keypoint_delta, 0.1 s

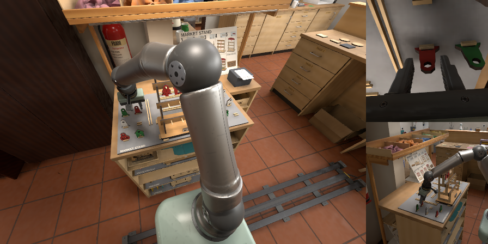R -245 494 516, -8 96 26, -96 0 -28, 38. Base. Camera 551, 0 76 65, 100 0 0

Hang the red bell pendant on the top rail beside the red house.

R500500500463500489536500510 B500500500
